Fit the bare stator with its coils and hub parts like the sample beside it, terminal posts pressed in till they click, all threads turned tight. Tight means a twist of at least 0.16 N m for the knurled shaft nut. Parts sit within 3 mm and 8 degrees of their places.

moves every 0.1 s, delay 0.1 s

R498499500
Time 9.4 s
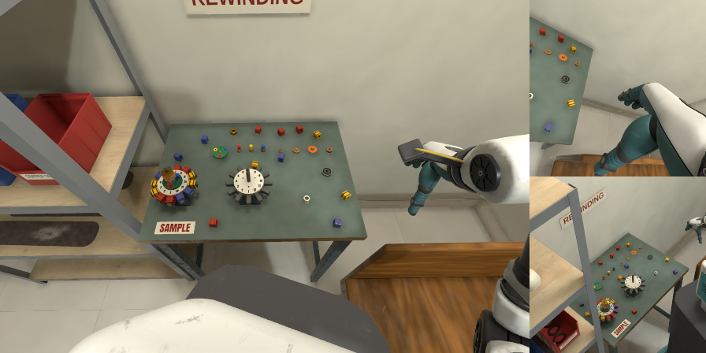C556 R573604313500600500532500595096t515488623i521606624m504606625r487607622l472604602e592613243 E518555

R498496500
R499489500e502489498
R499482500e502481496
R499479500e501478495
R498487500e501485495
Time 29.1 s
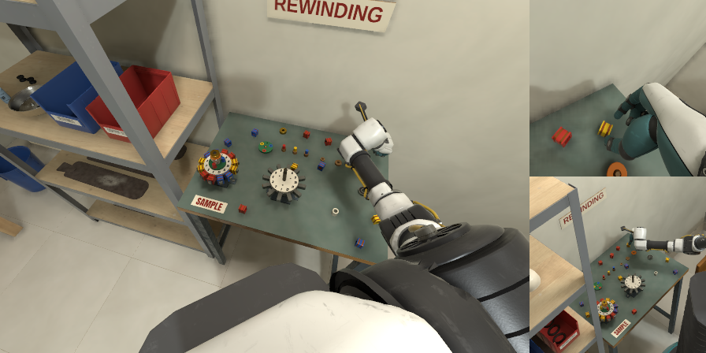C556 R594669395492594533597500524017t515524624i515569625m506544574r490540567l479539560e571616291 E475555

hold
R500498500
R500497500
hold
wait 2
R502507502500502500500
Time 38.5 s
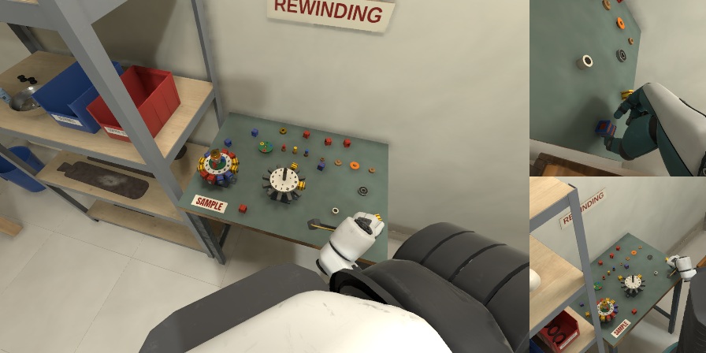C556 R570676311530594483548500588014t516527624i516567625m506544574r490541566l479539559e573619223 E475555

R499506500t500503500i500497500m500500501
R499502500t500504500i500495500
Rt500504500i500495500
Rt501500500i500499500
Rt501506498i501493497m500500498r500501499l500500499
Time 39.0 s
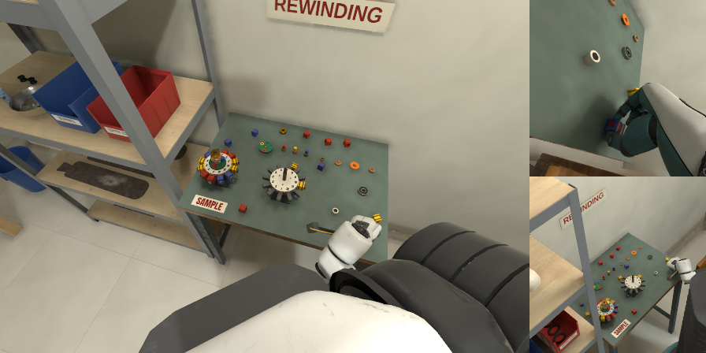C556 R569678311530594484548500588008t515530625i515563626m507543575r490540566l479539560e572619223 E475555

R499496501t501513496i502487495m500500497r500500497l500500497
R497492501500498500500t502517494i503484494
R489482504500487500500t501516495i502486495m500500497r500500497
R480475506500476500500t501516495i502485495m500500497r500500497l501501497
R475477508500470499500m500500497r500500497
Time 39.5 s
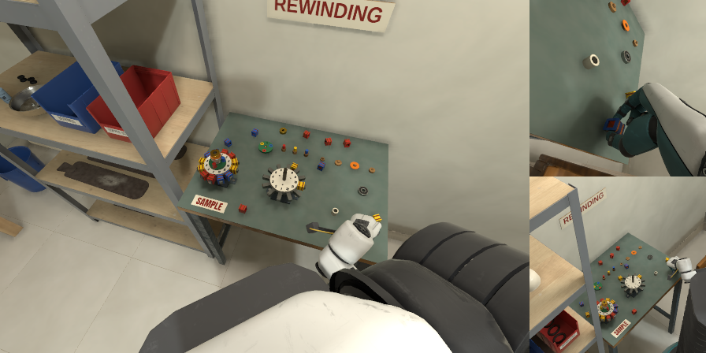C556 R567674312532594487537500593006t515531624i515562625m507544571r490540563l479539557e573617221 E475555

R473483509500468499500m500500497r500500497
R473488509500467500500m500500497r500500497l500500498
R474490510500466501500
R475492509500467501500t502516495m500500497r500501497l500500498
R474493509500467500500
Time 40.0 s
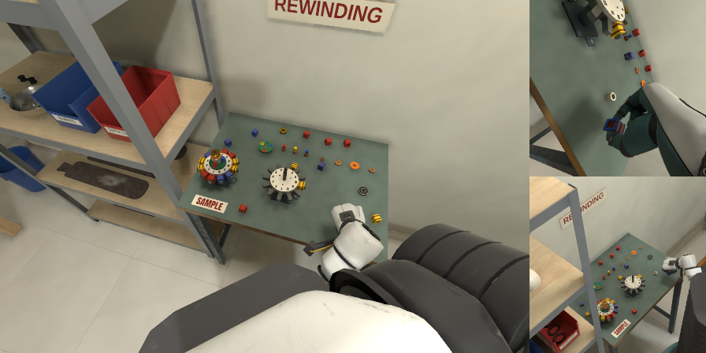C556 R554666318534594507478500598007t515531624i515562625m507544567r490540559l479540553e578614219 E475555

R474494509500467500500m500500497l500501498
R474495510500467500500
R474496510500467501500m500501498r499501499
R475497510499467501500
R475497510499467500500
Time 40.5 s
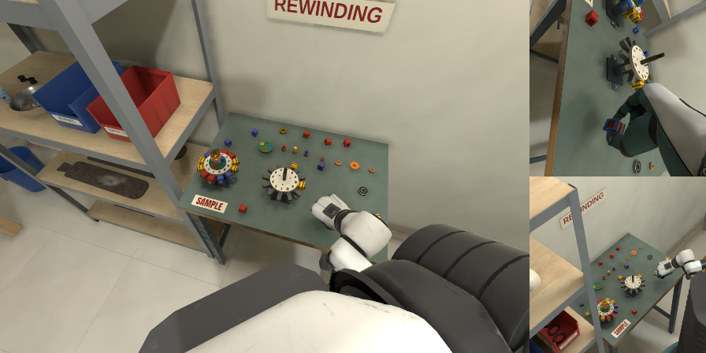C556 R542664323525594524431500572007t515531624i515562625m507544564r490541557l478541551e585612226 E475555

R475497510500467500500r500502499l500501500
R475497510500467501500
R475498510499466500500
R475499511499467500500
R476499511499468500500
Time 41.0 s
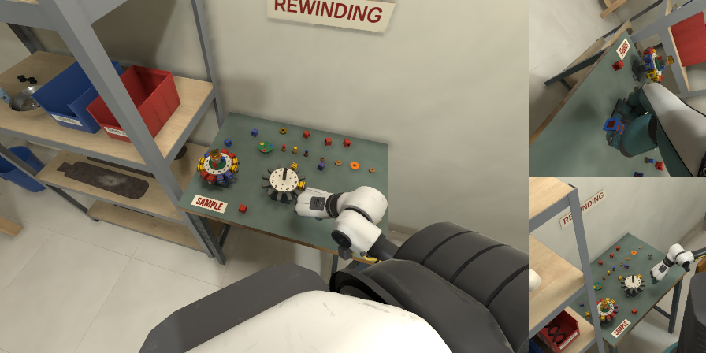C556 R527663328505594535401500514007t515531624i515562625m507545563r490543556l478542551e594610248 E475555

R480499509499473500500
R485499507499479500500
R491499504499488500500
hold
hold
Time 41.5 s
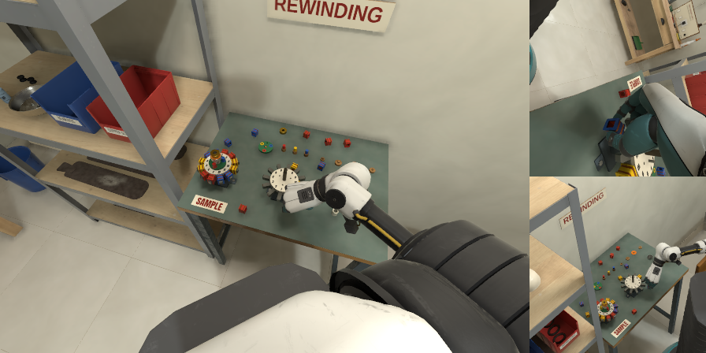C556 R520663332493594534403500478007t515531624i515562625m507545563r490543556l478542551e590614258 E475555

hold
hold
hold
R498499504
R498499508500499500500
R497499510
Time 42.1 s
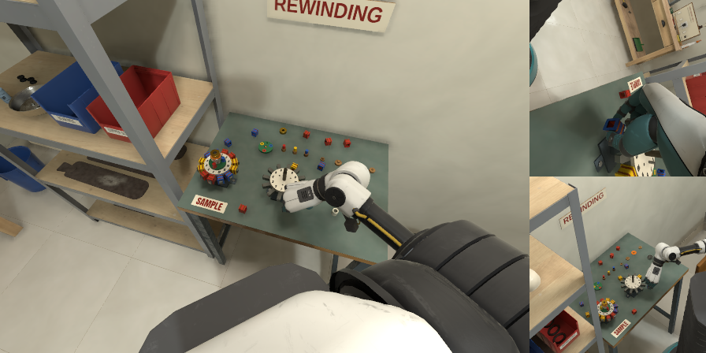C556 R519663332493594533403500478007t515531624i515562625m507545563r490543556l478542551e589614259 E475555

R497499510t501512497i502489497
R497499509t501504499i501496499
R497499508t500499500i500501500
R497499505t500497500i500503500
Rt500495500i500504500
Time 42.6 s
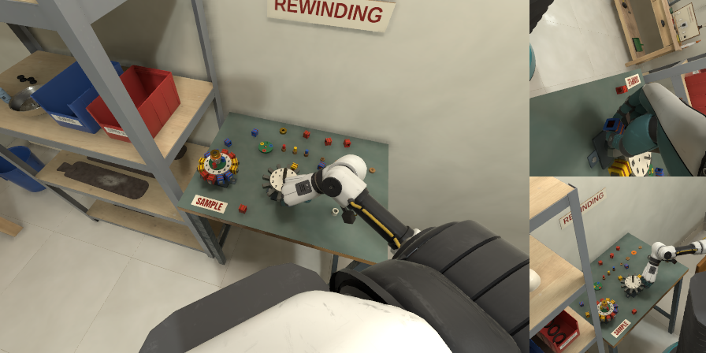C556 R519663337492594533403500477009t515530624i515564625m507545563r490543556l478542551e586617262 E475555

hold
R499499497m500499503r500499502l500499501
R499499493t500498500i500502500m500499507r500497503l501498505
R500499490t500505500i500496500m499499511r500497510l501497509
R501499490500501500500t500505500l501498507
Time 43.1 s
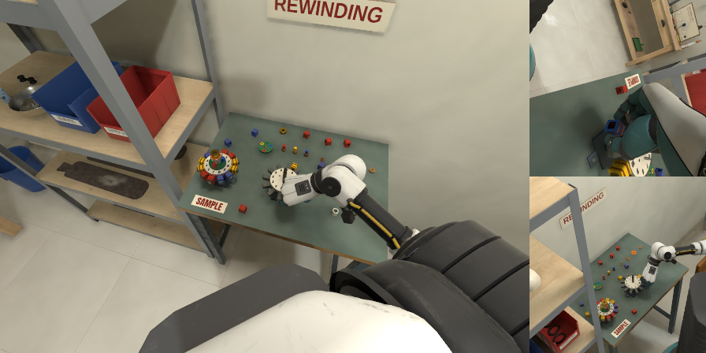C556 R518663336492594533403500477015t515526624i516568625m507544568r490541558l478540554e587616261 E475555

R501499491r500500506
R500499494t500504500i500496500
R499499497t500502500
Rt501507498i501492498m500500498r500501498l500500498
R499499501t500502499i500497499m501500500r500501500l500501500
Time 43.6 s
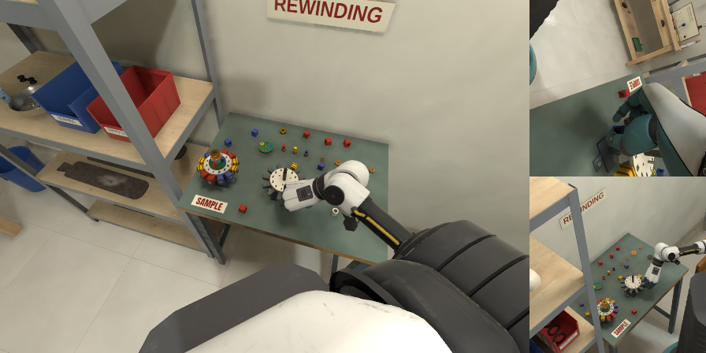C556 R519663333492594533403500478005t515532624i516561625m506544574r490540566l479539559e589615259 E475555

R498499503t501507498i501493498m500500498r500500499l500500499
R498499504t500499501i500501501m500500501r500500501l500500501
R497499507t500505499i501495499m500500498r500500499l500500499
R496499509t499495502i499505502m500500501r500500501l500500501
R496499511t499496501m500500501
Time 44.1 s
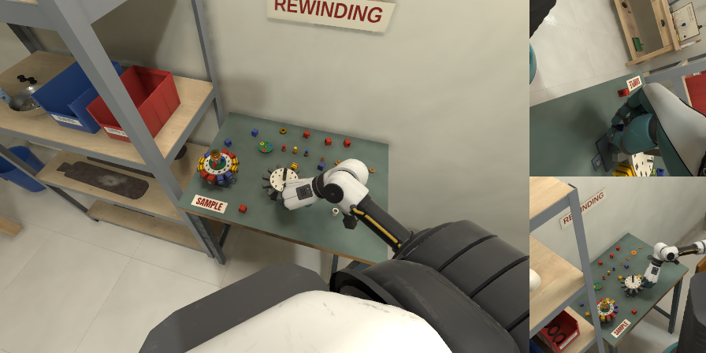C556 R519663334492594533403500477000t516536623i517556624m506544573r490541565l478539559e588616260 E475555

R496499511
R497499507
R498499503
hold
Rt497499501
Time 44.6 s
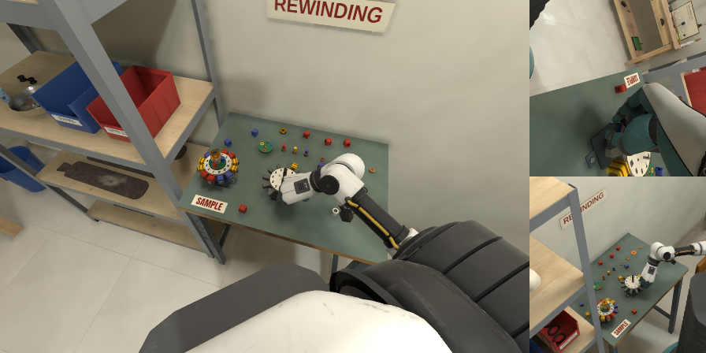C556 R518663338492594533403500477004t517533624i516561626m506544574r490540566l478539560e584618263 E475555

R499499501i500500499
R500498495t496499500
R501492489t496494500i499506499
R500471491t497490500i499510500
R498449497t500492500
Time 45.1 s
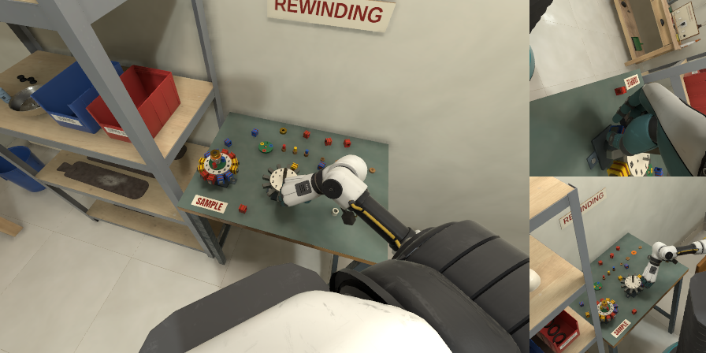C556 R519661335492594533403500478009t514530625i515563625m506544574r490540566l478539560e587616261 E475555

R494439502499501500500t502496500
R491439506498503500500i500501500
R487441515496506499500
R486447524493509499500
R488457536490513499500
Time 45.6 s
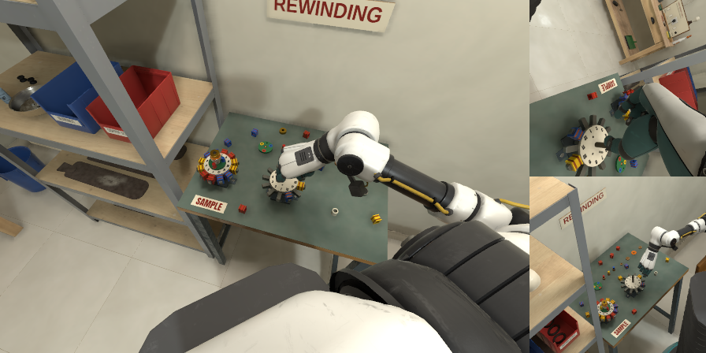C556 R514627341496596529401500486018t515524625i515570625m506544574r490540566l478539560e598597283 E475555

R491469544488517499500
R495481551486520500500
R502492558483524501500
R511505561482526502500
R517518556484524504500
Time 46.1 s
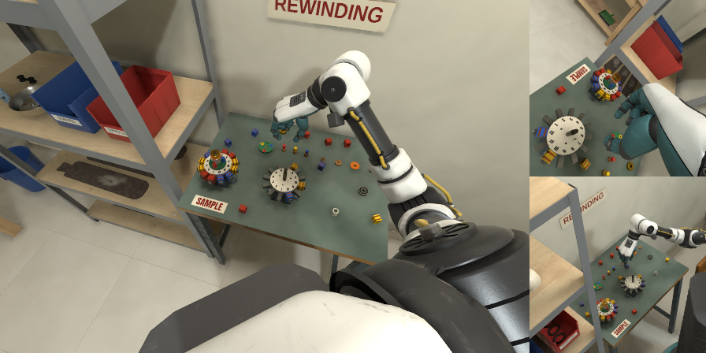C556 R515619364500600504402499520018t515524625i515570625m506544574r490540566l478539560e575609298 E475555

R521533545487520504500
R522546533491516503500
R519555521495511502500
R515559511498506501500
R511562504500503500500
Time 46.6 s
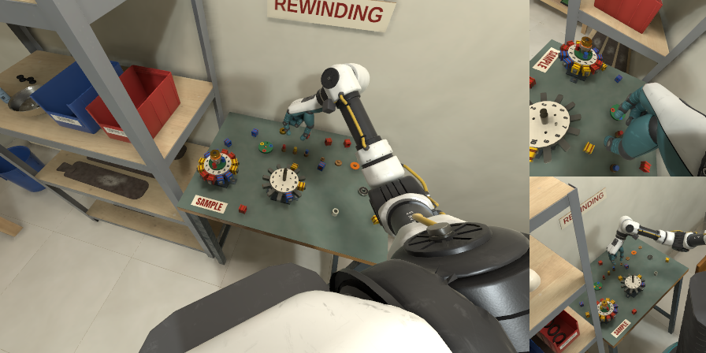C556 R524640382492598485412500547018t515524625i515570625m506544574r490540566l478539560e565609304 E475555

R507563501501502500500
R504555499
R502543499
R501524499
R501510498
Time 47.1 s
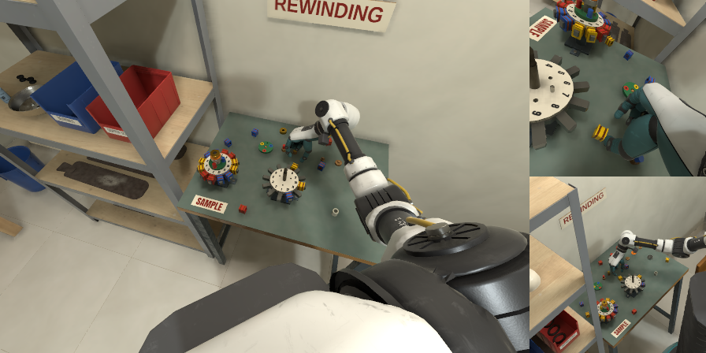C556 R526669383491598485413500549018t515524625i515570625m506544574r490540566l478539560e558614302 E475555

hold
R500498498
hold
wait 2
R500497498
hold
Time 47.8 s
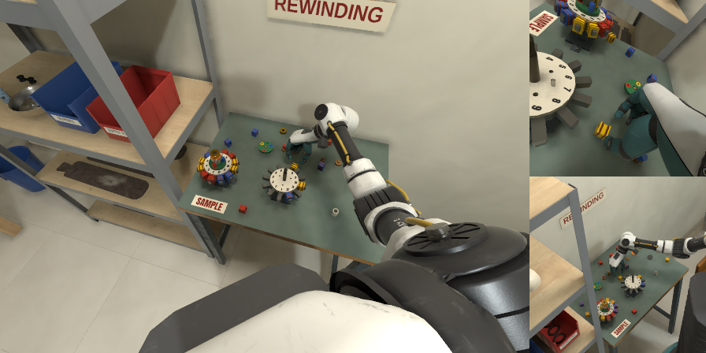C556 R527670383492599485413500549018t515524625i515570625m506544574r490540566l478539560e559614302 E475555

hold
hold
R498506497
R497514495500499500500t500502499
R497517495t500507499i500496500
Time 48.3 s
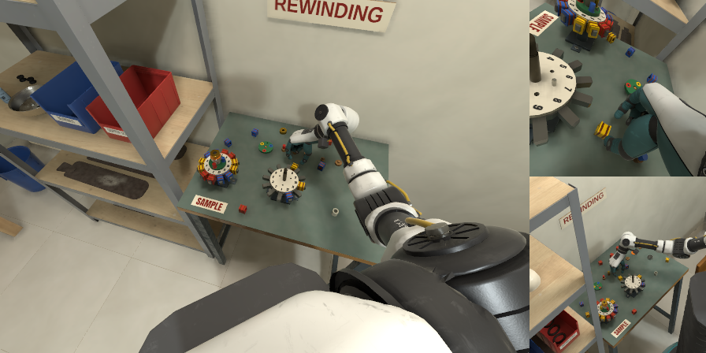C556 R527671383492599485413500549018t515524625i515570625m506544574r490540566l478539560e559614301 E475555

R498514497t500506500
R499509498t500504500
R500505499t500503500i500496500
Rt500504500i500496500
Ri500496500
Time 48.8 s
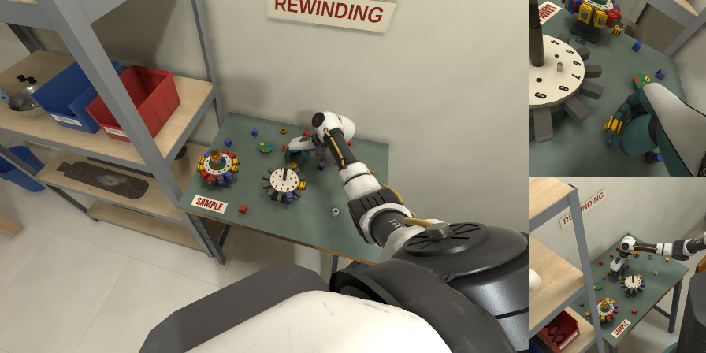C556 R526678382492598485412500548009t515530624i515565625m506544574r490540566l478539560e556615302 E475555

Rt500499500i500499500
Rt500506498i501493498m500500499r500500499l501500499
R499496498t501512496i502487496m500500497r500500497l501500497
R501493498499502499500t501517495i502484495
R512488493498510496500i502485495m500500497r500500497
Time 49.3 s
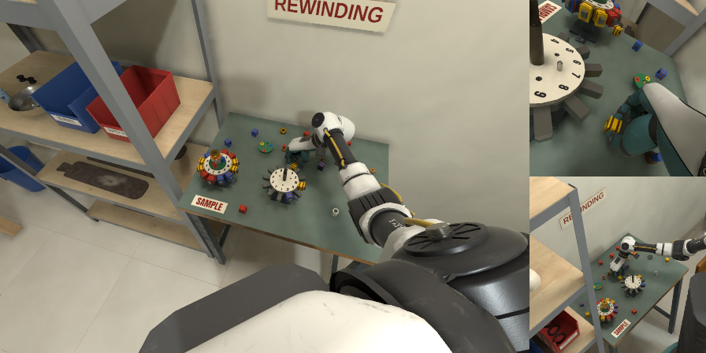C556 R526677382492598485412500548007t515532624i516563625m506544572r490540564l479539558e556615301 E475555

R523485487497519492500t502516495i503485495m500500497r500500497l501500498
R527488481497526491500m500500497l501501498
R524491479499528493500m500500497r500500497l501501498
R519492477501528496500m500500497r500500497l500500498
R513489477503527499500
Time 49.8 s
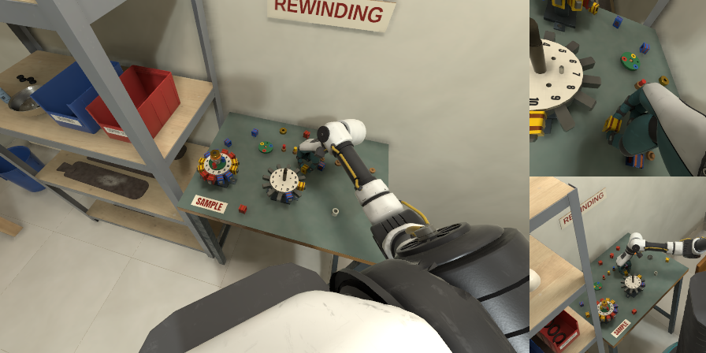C556 R538672374497599483439511578006t515532624i517563625m507544568r490540560l479540555e572619284 E475555

R506484476504526502500i501484495m500500497r500501497l500500498
R499480475505523505500
R495480477505518507500
R493484481503512507500m500501498r499501499l500501499
R495490490501506504500
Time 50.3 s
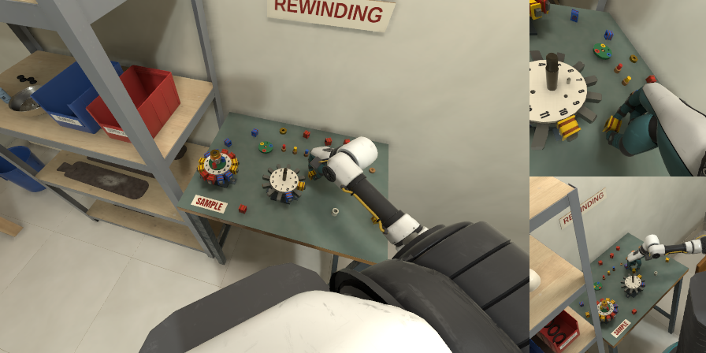C556 R539665363487599494472502596006t515532624i515563625m507544565r491541557l479540552e584617269 E475555

R497496497
R498499500500501500500r500502499l500501499
hold
hold
hold
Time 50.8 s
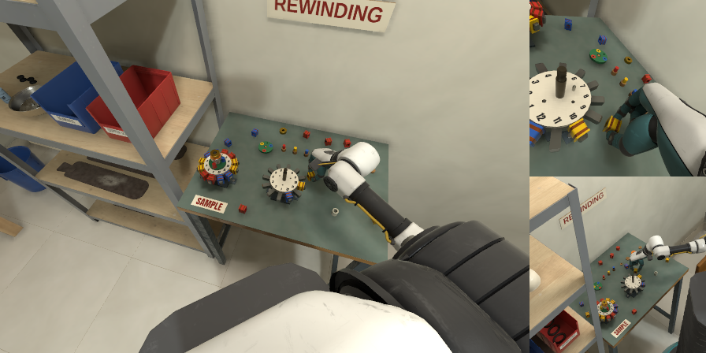C556 R538663361483598496478500597007t515532624i515563625m507545563r490543556l478542551e586616266 E475555

hold
R499500500
hold
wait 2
R496498499502501502500
R493498497503502503500
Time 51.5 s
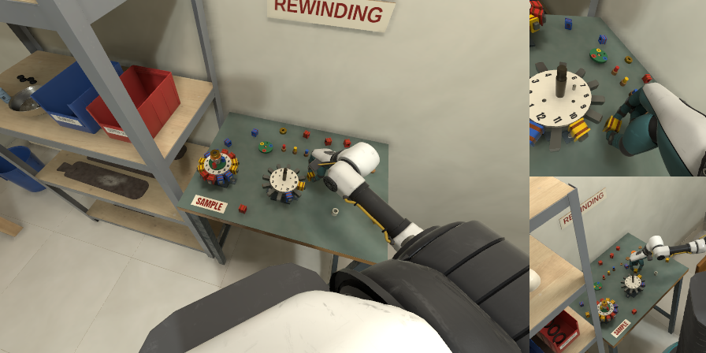C556 R537663361482598497478499598007t515532624i515563625m507545563r490543556l478542551e586616265 E475555

R490499496
R490499498t501512496i502488496
R490499498t501504499i501496499
R491499498t500499500i500501500
R493499499t500497500i500503500
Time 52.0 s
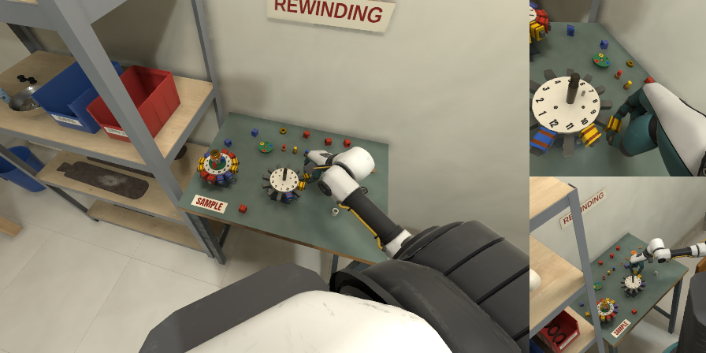C556 R533663360480598499479497598008t515531624i515564625m507545563r490543556l478542551e581620263 E475555

R496499500t500495500i500505500
Rt500494500i500506500m500498503r500498504l500498504
R501499501i500504500m500500506r500499503l500499503
R505498503i500501500m500500506r500498507l501498506
R508499503499499499500t500505500i500495500m500500509r500498508l501499506
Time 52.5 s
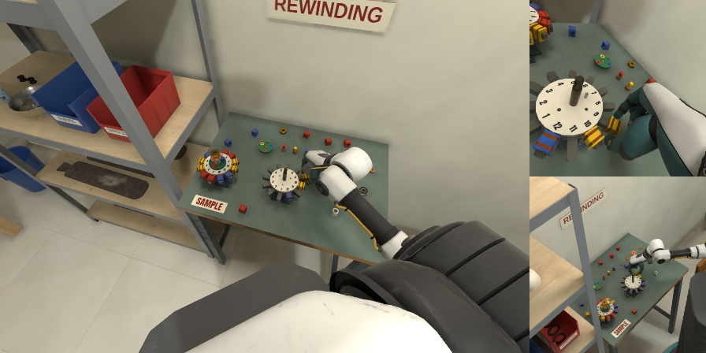C556 R533663360481598499479497598017t515525624i515570625m507544568r490542560l478540554e581620263 E475555

R508499503498498498500
R507499503498498498500i500495500
R504499502t500504500i500495500
R502499500t500501500i500498500
R500499499500500499500t500504499i500495499m500500499r500500499
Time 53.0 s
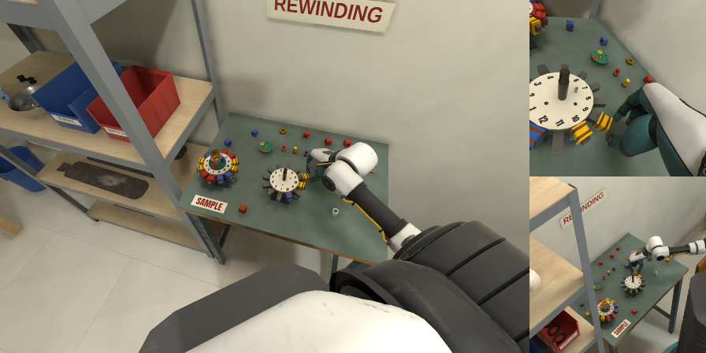C556 R537663361483598496477500597007t515531624i515563626m507543575r490540566l479539559e584617266 E475555

R498498499t500502500i500498500m499500500r500501500
R496498499t500505499i501494499m500500499r500500499
R494499499t501510497i502489496m500500497r500500497l500500498
R492499499t500502499i500497499m500501500r499500500l500499500
R490498498t500496501i499505501m500500501r500500501l500500501
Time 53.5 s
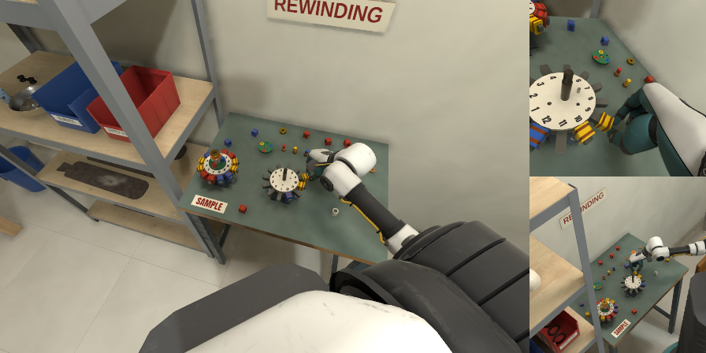C556 R535663361483599496477500597000t516538622i517553623m507544572r490540564l479539558e583618266 E475555

R488498497t499494502i499507502
R488499497t500502500i500498500m500500499r500500499l500501499
R492499498t501511497i502489497m500500497r500500497l501500497
Rt502509498i501492498l501500497
Rt503506498i501494498m500500497r500500497l501501497
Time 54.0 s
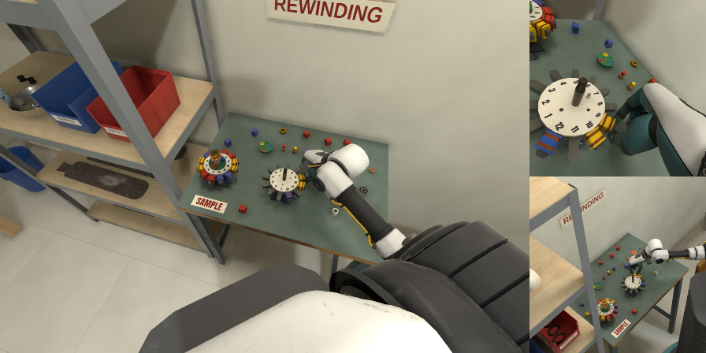C556 R532663360484599496477500597000t514535624i516557625m506544572r490540564l479539557e577622264 E475555

Rt502506499m500500497r500500497l501500498
R497498500t501504499i501497499m500500498r500500498
R503497502t500501500i500499500m500500501r500500501l500499501
R510496505500498500500t500499500i500501500
R515497513501490496500t500497500i499504500m500500502
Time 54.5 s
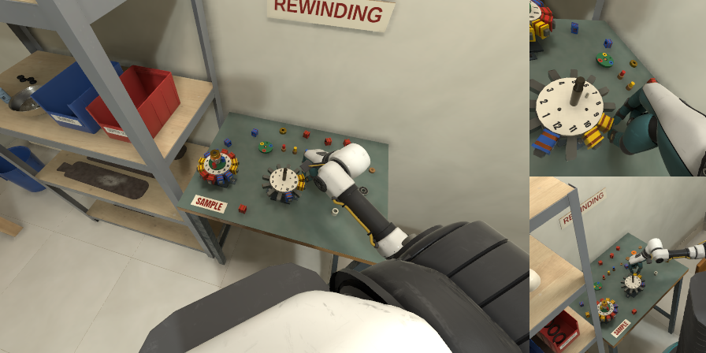C556 R534662361484599496476500597000t514535624i516557625m507544570r490540562l479539556e581620266 E475555

R517499521503481491500t500491500i499510500r500500501l500500501
R517500525505477489500t501490500i499510500m500500502r500500502l500500502
R516501524505476490500i500508501
R514502523506477491500i500505501m500500502r500500502l500500502
R514503522507478492500
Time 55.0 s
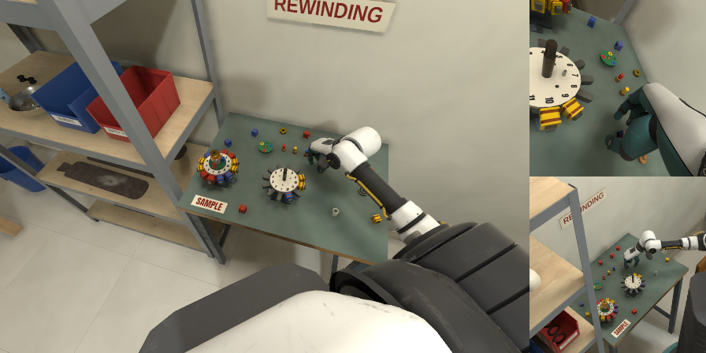C556 R543663372501600501441500581016t515525624i515569625m507544573r490540565l479539559e584614278 E475555

R514506520507479492500t500499501
R513508518507480493500
R510510514506484495500
R507510510505489497500
R503507504503495498500
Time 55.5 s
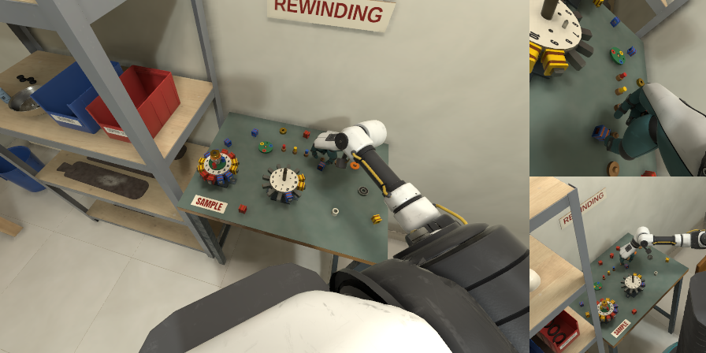C556 R550669382509599513419500558018t515524625i515570626m507544574r490540565l478539559e581613285 E475555

hold
hold
R499498499500500500500
hold
R499500499
R500507499
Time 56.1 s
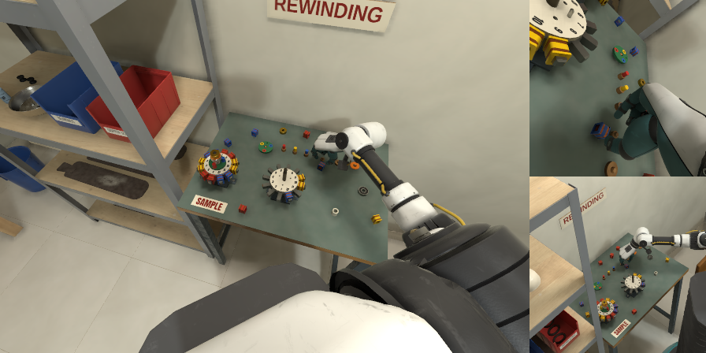C556 R550669382510598514418500557018t515524625i515570626m507544574r490540565l478539559e580613285 E475555

R500514498t501502500i500499500
R499517499t501507499i500494499r500501500
R499515499t500506500i499495500r500500501
R500510499t500505500i500495500
R499505499t500504500i500496500
